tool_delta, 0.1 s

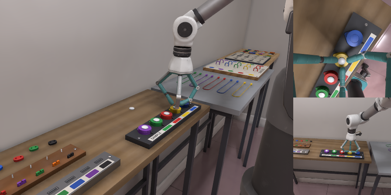R 126 358 821, 0 100 0, 81 0 -58, 23, tips 0 -18 168, 16 9 167, -15 10 167. Base. Camera 374, 2 35 93, 100 -6 0

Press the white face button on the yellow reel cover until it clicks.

R499500495t500500500i500500500m500500500 B500500500
